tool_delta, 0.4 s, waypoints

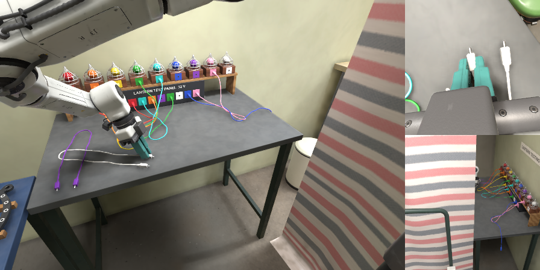R -194 469 576, 37 93 -5, -14 0 -99, 11. Base. Camera 1309, 1 56 83, 100 -1 0

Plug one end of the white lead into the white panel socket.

R546450448512501471489
